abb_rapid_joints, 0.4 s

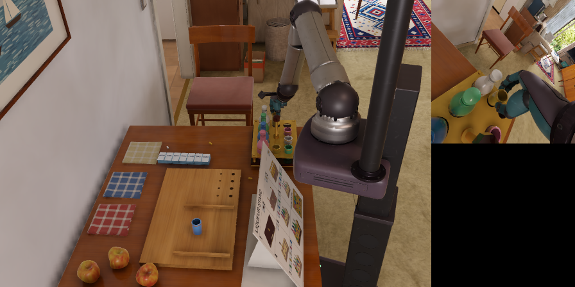R joints 59 67 3 93 7 -18 -8, 370 -458 105, -1 0 -100, 53 -85 0, 27, tips 15 26 124, 24 69 125, 6 67 125, -10 42 56, -22 42 51. Torso joints 842. Base. Camera -72 1106 1200, 34 -72 -61, -92 -38 -7
MoveAbsJ [59.2,67.1,2.5,93.5,6.6,-17.7,-8.0], vmax, fine, tool0;
g_MoveTo 26.5;
Set_thumb [14.9,26.3,123.8];
Set_index [23.6,68.6,125.1];
Set_middle [6.1,67.0,124.7];
Set_ring [-9.8,42.3,56.0];
Set_little [-22.0,42.2,50.8];
Set_torso [841.5];
Set_base [0.0,0.0,0.0];

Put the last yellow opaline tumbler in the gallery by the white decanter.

MoveAbsJ [59.7,68.0,2.7,93.3,6.1,-18.3,-8.0], vmax, fine, tool0;
g_MoveTo 11.3;
Set_thumb [15.9,34.4,122.7];
Set_index [23.6,62.6,123.1];
Set_middle [6.1,61.0,122.7];
Set_ring [-10.6,43.2,56.1];
Set_little [-21.7,42.2,50.7];
Set_base [0.1,0.0,0.0];
